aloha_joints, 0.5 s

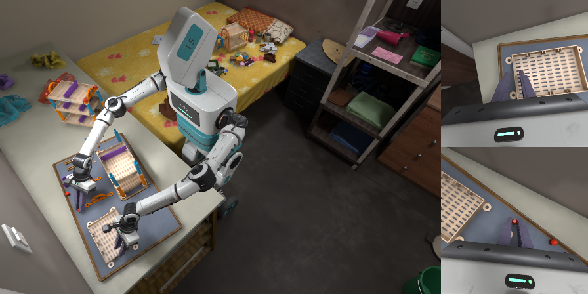R joints 82 11 -101 39 -90 43 10, 752 -113 39, 51 20 -84, 36 -93 0, 16. L joints 97 21 -124 57 -81 43 32, 720 205 66, 47 -5 -88, -10 -99 0, 27. Torso joints 349. Base. Camera 650 701 1218, -44 -41 -80, -70 71 3
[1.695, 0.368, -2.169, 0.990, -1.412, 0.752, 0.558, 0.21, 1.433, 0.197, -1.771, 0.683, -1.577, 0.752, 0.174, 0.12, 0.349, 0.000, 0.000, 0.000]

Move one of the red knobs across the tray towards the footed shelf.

[1.695, 0.368, -2.170, 0.990, -1.412, 0.751, 0.558, 0.21, 1.520, 0.238, -1.759, 0.768, -1.572, 0.826, 0.202, 0.00, 0.349, 0.000, 0.000, 0.000]
